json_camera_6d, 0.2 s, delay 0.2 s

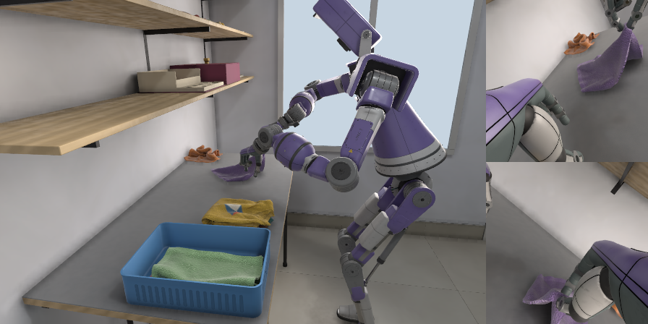R 98 -65 1481, -24 92 31, -97 -23 -7, 0, tips 17 40 123, 16 57 125, 7 45 62, -10 43 56. L 32 37 1279, -6 90 43, 64 36 -68, 26, tips 15 -19 124, 15 -75 125, 6 -43 75, -10 -40 67. Base. Camera 569, -3 -95 -32
{"right": {"position": [0.098, -0.065, 1.481], "rotation": [-0.004, 0.314, -0.949, -0.970, -0.230, -0.072], "gripper": 0.000, "thumb": [0.017, 0.040, 0.123], "index": [0.016, 0.057, 0.125], "middle": [0.007, 0.045, 0.062], "ring": [-0.010, 0.043, 0.056]}, "left": {"position": [0.032, 0.037, 1.279], "rotation": [0.767, -0.237, 0.597, 0.640, 0.364, -0.677], "gripper": 0.026, "thumb": [0.015, -0.019, 0.124], "index": [0.015, -0.075, 0.125], "middle": [0.006, -0.043, 0.075], "ring": [-0.010, -0.040, 0.067]}, "base": [0.000, 0.000, 0.000]}

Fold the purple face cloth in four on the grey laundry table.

{"right": {"position": [0.092, -0.102, 1.473], "rotation": [0.003, 0.309, -0.951, -0.947, -0.305, -0.102], "gripper": 0.000, "thumb": [0.017, 0.055, 0.117], "index": [0.019, 0.039, 0.118], "middle": [0.007, 0.045, 0.063], "ring": [-0.010, 0.042, 0.056]}, "left": {"position": [0.032, 0.035, 1.277], "rotation": [0.835, -0.220, 0.504, 0.546, 0.445, -0.710], "gripper": 0.027, "thumb": [0.015, -0.017, 0.124], "index": [0.015, -0.075, 0.125], "middle": [0.006, -0.043, 0.075], "ring": [-0.010, -0.040, 0.067]}, "base": [0.000, 0.000, 0.000]}
